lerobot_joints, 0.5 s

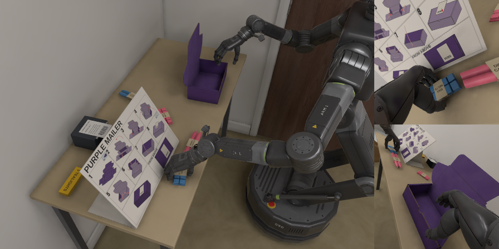R joints 38 20 -34 96 50 -67 -10, 519 -30 918, 10 19 -98, 63 74 21, 76, tips 15 1 124, 21 92 125, 4 92 125, -13 93 121, -28 94 107. L joints 10 70 -26 80 50 -38 36, 437 581 795, 0 0 -100, -92 -40 0, 53, tips 15 -12 125, 21 -82 126, 4 -78 125, -12 -78 122, -27 -88 110. Torso joints 329. Base. Camera 92 1179 1769, 33 -62 -71, -88 -48 1
{"right_j1.pos": 38.4, "right_j2.pos": 19.6, "right_j3.pos": -34.5, "right_j4.pos": 96.0, "right_j5.pos": 49.9, "right_j6.pos": -67.2, "right_j7.pos": -9.9, "right_grip.pos": 79, "right_thumb_x.pos": 14.9, "right_thumb_y.pos": 1.3, "right_thumb_z.pos": 124.3, "right_index_x.pos": 21.2, "right_index_y.pos": 92.3, "right_index_z.pos": 125.2, "right_middle_x.pos": 3.8, "right_middle_y.pos": 92.0, "right_middle_z.pos": 125.5, "right_ring_x.pos": -12.8, "right_ring_y.pos": 93.0, "right_ring_z.pos": 121.5, "right_little_x.pos": -27.8, "right_little_y.pos": 94.1, "right_little_z.pos": 107.4, "left_j1.pos": 9.9, "left_j2.pos": 70.3, "left_j3.pos": -26.3, "left_j4.pos": 80.4, "left_j5.pos": 50.1, "left_j6.pos": -38.3, "left_j7.pos": 36.5, "left_grip.pos": 56, "left_thumb_x.pos": 15.2, "left_thumb_y.pos": -11.6, "left_thumb_z.pos": 124.5, "left_index_x.pos": 20.8, "left_index_y.pos": -82.1, "left_index_z.pos": 125.6, "left_middle_x.pos": 3.9, "left_middle_y.pos": -77.9, "left_middle_z.pos": 125.2, "left_ring_x.pos": -12.2, "left_ring_y.pos": -78.3, "left_ring_z.pos": 121.5, "left_little_x.pos": -27.0, "left_little_y.pos": -87.8, "left_little_z.pos": 109.6, "t1.pos": 329.2, "forward.pos": 0.0, "left.pos": 0.0, "turn_left.pos": 0.0}

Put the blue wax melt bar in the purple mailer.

{"right_j1.pos": 38.5, "right_j2.pos": 19.6, "right_j3.pos": -34.5, "right_j4.pos": 96.0, "right_j5.pos": 49.9, "right_j6.pos": -67.2, "right_j7.pos": -9.9, "right_grip.pos": 79, "right_thumb_x.pos": 14.9, "right_thumb_y.pos": 1.4, "right_thumb_z.pos": 124.1, "right_index_x.pos": 21.3, "right_index_y.pos": 92.3, "right_index_z.pos": 125.1, "right_middle_x.pos": 3.7, "right_middle_y.pos": 91.8, "right_middle_z.pos": 125.3, "right_ring_x.pos": -12.8, "right_ring_y.pos": 92.6, "right_ring_z.pos": 122.3, "right_little_x.pos": -27.7, "right_little_y.pos": 94.3, "right_little_z.pos": 107.5, "left_j1.pos": 9.9, "left_j2.pos": 70.3, "left_j3.pos": -26.3, "left_j4.pos": 80.3, "left_j5.pos": 50.1, "left_j6.pos": -38.3, "left_j7.pos": 36.4, "left_grip.pos": 48, "left_thumb_x.pos": 15.3, "left_thumb_y.pos": -12.8, "left_thumb_z.pos": 124.5, "left_index_x.pos": 20.8, "left_index_y.pos": -72.6, "left_index_z.pos": 125.7, "left_middle_x.pos": 3.8, "left_middle_y.pos": -75.4, "left_middle_z.pos": 125.5, "left_ring_x.pos": -12.6, "left_ring_y.pos": -75.3, "left_ring_z.pos": 121.6, "left_little_x.pos": -27.3, "left_little_y.pos": -90.2, "left_little_z.pos": 109.0, "t1.pos": 329.2, "forward.pos": 0.0, "left.pos": 0.0, "turn_left.pos": 0.0}
